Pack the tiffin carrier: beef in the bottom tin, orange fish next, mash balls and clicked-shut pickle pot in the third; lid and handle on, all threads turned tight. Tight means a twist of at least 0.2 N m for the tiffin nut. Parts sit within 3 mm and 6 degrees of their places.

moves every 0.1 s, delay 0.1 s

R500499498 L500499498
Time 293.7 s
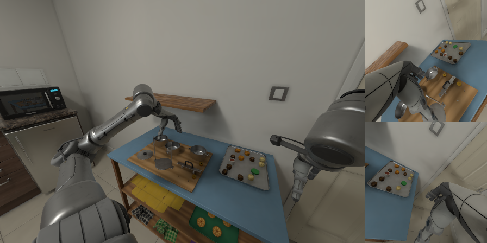C522 R586577317500600500575500566104t509490633i525612635m507613635r489613631e625526234 L483572385500600500425500434104t509510633i525388635m506387635r489387631e397573342 E548523

R499499499
R497501499501500503500
R492504500503501506500e502504499
R488507501504502510500e503505498
R482508501505503515500e504507497
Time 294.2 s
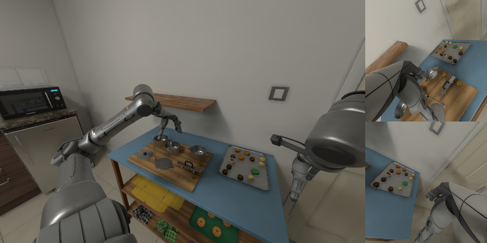C522 R585578317497600501575502566104t509490633i525612635m507613635r489613631e625527233 L483572385500600500425499434104t509510633i525388635m506387635r489387631e397573342 E548523

R476509501506504520500e505509496
R471509502507506525500e506510494
R467507502507509530500e507512493
R463503501506511535500e508515492
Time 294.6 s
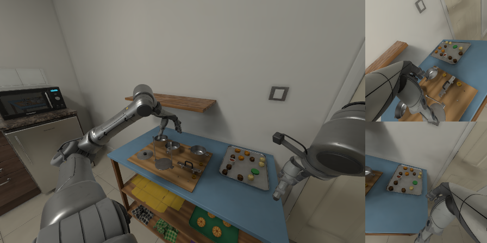C522 R576582319475596509576514563104t509490633i525612635m507613635r489613631e627530232 L483573385500600500425499434104t509510633i525388635m506387635r489387631e397573342 E548523

R461498501506514540500e509516490
R461492501504517545500e510518488
R464484502502520550500e510518486
R469476504499523554500e510521486
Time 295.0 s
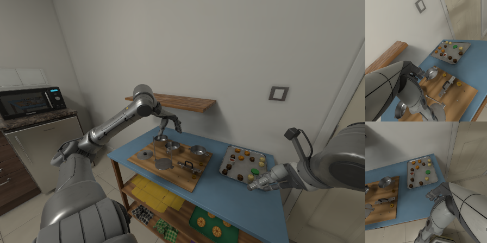C522 R556581321429565527568553551104t509490633i525612635m507613635r489613631e630536228 L483573385500600500425499434104t509510633i525388635m506387635r489387631e397573342 E548523

R476471505496526558500e510523485
R482469506489528565500e509527487
R485474507480528570500e507533493
R486486509471525570500e502536502
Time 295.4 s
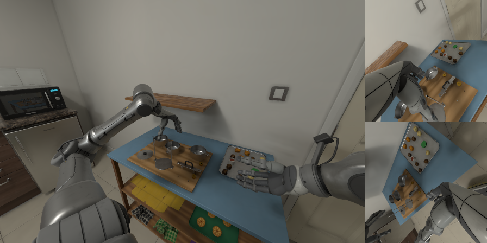C522 R545567325417501555519594528104t509490633i525612635m507613635r489613631e634543222 L483572385500600500425499434104t509510633i525388635m506387635r489387631e397573342 E548523

R487499512466522565500e499537510
R493502517464521563500e496536512
R506492525465524563500
R525479531467530564500
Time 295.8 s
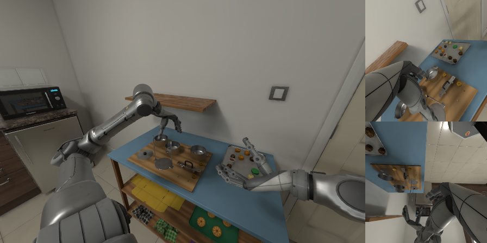C522 R542562332459472587435576493104t509490633i525612635m506613635r489613631e633555225 L483572385500600500425499434104t509510633i525388635m506387635r489387631e397573342 E548523

R542468532470535563500 L500498498
R552469527472537562500
R553480519474536559500
R549493509475535556500e497505506
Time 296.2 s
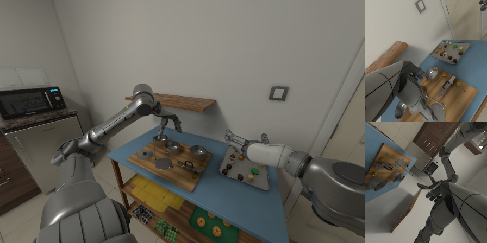C522 R556555345511499599401506511104t509490633i525612635m506613635r489613631e632558227 L483572385499600500425499434104t509510633i525388635m506387635r489387631e397572342 E548523

R544504501476535552500e497504506
R537514492476534548500e498500504
R529520485477532543500
R522522479478531538500
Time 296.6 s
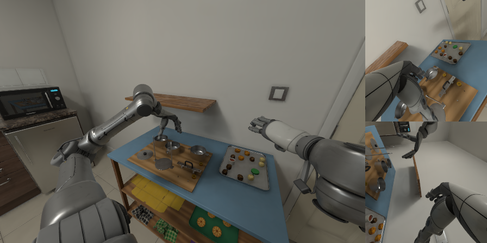C522 R577556348536554576439452563104t509490633i525612635m506613635r489613631e632558229 L483572385500600500425499434104t509510633i525388635m506387635r489387631e397573342 E548523

R516523474478529533500
R511522471479527527500
R506520470480525522500
R504516470482523518500
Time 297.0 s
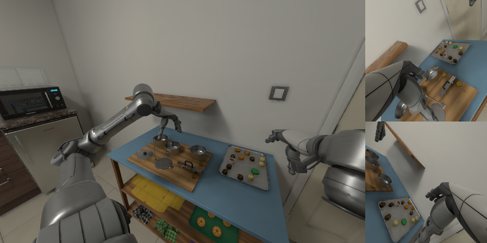C522 R586569336519591536504463593104t509490633i525612635m506613635r489613631e631557229 L483572385500600500425499434104t509510633i525388635m506387635r489387631e397572342 E548523

R502513471484520513500
R501510473486517510500e498497505
R500508476488513508500e498501505
R500505481491510505500
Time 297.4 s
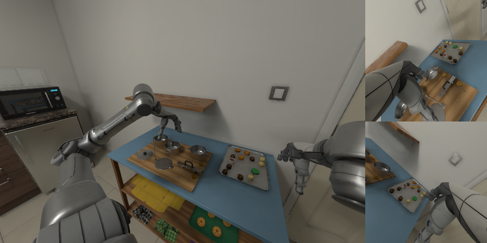C522 R586575324505599511537488592104t509490633i525612635m506613635r489613631e631555230 L483572385500600500425499434104t509510633i525388635m506387635r489387631e397573342 E548523

R500503486493507503500
R500500491496504501500
hold
R500499498
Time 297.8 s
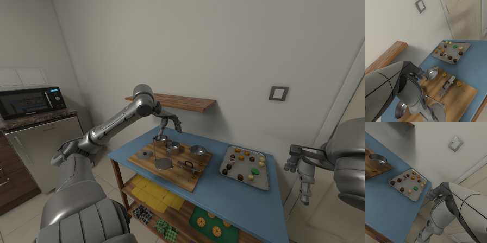C522 R586577318500600500547500588104t509490633i525612635m506613635r489613631e631555231 L483572385500600500425499434104t509510633i525388635m506387635r489387631e397573342 E548523

hold
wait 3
R499499498
R499498497
hold
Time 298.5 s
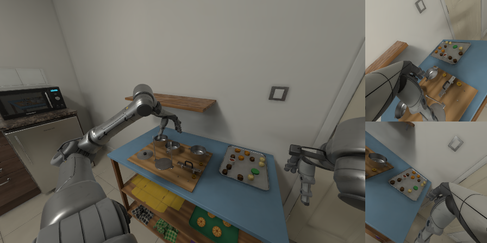C522 R586577317500600500547500588104t509490633i525612635m506613635r489613631e631555231 L483572385500600500425499434104t509510633i525388635m506387635r489387631e397573342 E548523

hold
hold
B500502503
B501507511
B503516524
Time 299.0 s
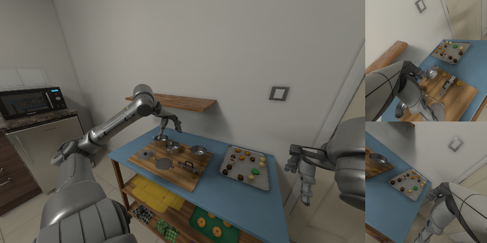C522 R586577317500600500547500588104t509490633i525612635m506613635r489613631e631555231 L483572385499600500425499434104t509510633i525388635m506387635r489387631e397573342 E548523

B504525538
B504533551
B505540562
R498499499 B505546570
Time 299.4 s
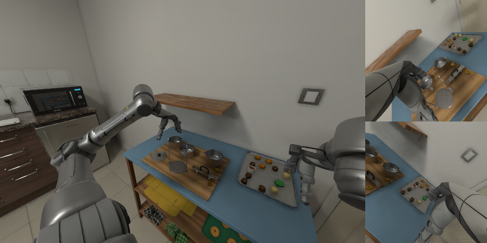C522 R586577318500600500547500588104t509490633i525612635m506613635r489613631e631555226 L483572385499600500425499434104t509510633i525388635m506387635r489387631e400573343 E548523

R499499498500501500500 B506550575
B505551578
R499498498500500500500 B505551579
B505550576
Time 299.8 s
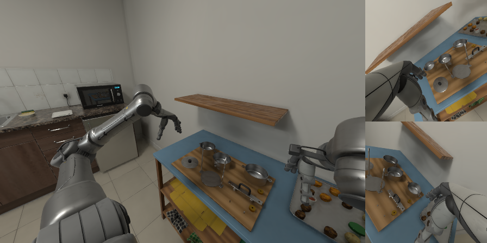C523 R586577317500600500548500588104t509490633i525612635m506613635r489613631e632555224 L483573385500600500425499434104t509510633i525388635m506387635r489387631e402573342 E548523

B506546571
B505541564
R502500497 B504535554
B504528542
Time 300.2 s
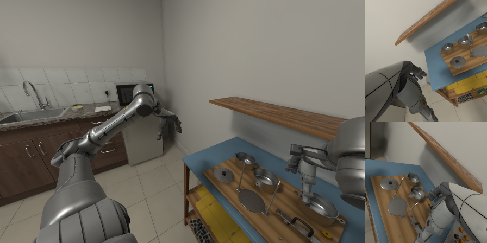C523 R586577317500600500547500588104t509490633i525612635m507613635r489613631e632555225 L483572384500600499425499434104t509510633i525388635m506387635r489387631e401573342 E548523

B503518529
B501509515
hold
hold
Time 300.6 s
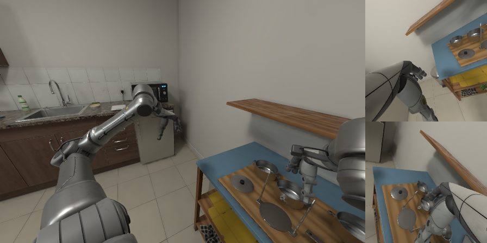C523 R587577316500600500547500588104t509490633i525612635m506613635r489613631e632555229 L484572384500600500425500434104t509510633i525388635m506387635r489387631e398572341 E548523

hold
hold
hold
hold
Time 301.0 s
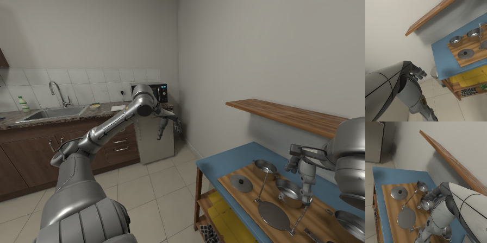C522 R586577317500600500547500588104t509490633i525612635m506613635r489613631e631555231 L483572385500600500425499434104t509510633i525388635m506387635r489387631e397573342 E548523

hold
hold
Lt500502500i500497499m500499500
Lt499510496i500488494m500492496r500496498
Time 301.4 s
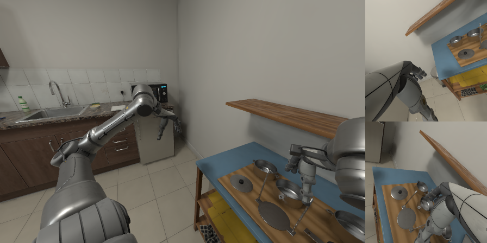C522 R586577317500600500547500588104t509490633i525612635m506613635r489613631e631555231 L483572385499600500425499434104t509510633i525387635m506387635r489387631e397573342 E548523

Lt498520490i500478486m500482489r500489494
Lt497524485i500476482m500475481r500479486
Lt498519487i500482484m500477481r500475480
Li500492491m500487487
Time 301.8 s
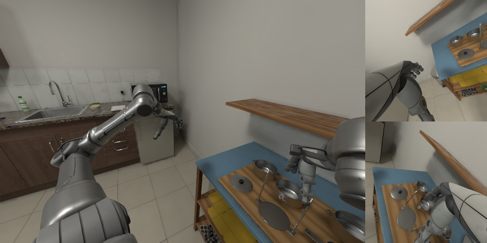C522 R586577317500600500547500588104t509490633i525612635m506613635r489613631e631555231 L483572385500600500425499434104t506532621i525365620m507366621r489371622e397573342 E548523

Lt500505495i500495494r500491491
Lr500497496
hold
Lr500499499
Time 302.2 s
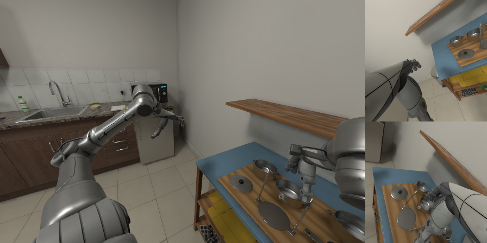C522 R586577317500600500547500588104t509490633i525612635m506613635r489613631e631555231 L483572385500600500425499434104t506539615i525358612m507358612r488357608e397573342 E548523

Ri499500500m500497500
Ri497500500m499479497r499486501
Ri494500500m499449481r499458493
Ri493500500m500441454r500435465
Rm501459451r501448445
